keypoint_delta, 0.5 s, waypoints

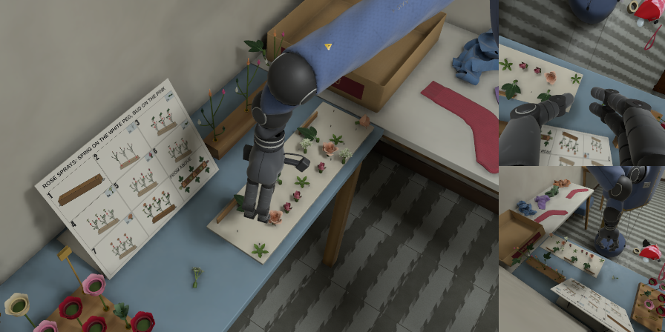R 27 970 661, -5 99 -14, -33 -15 -93, 28, tips 0 -26 176, 15 25 178, -15 25 178. Base. Camera 1183, 0 78 62, 100 0 0

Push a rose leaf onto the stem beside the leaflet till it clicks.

R509491506508498522510507520t500500500i500500500m500500500 B500500500
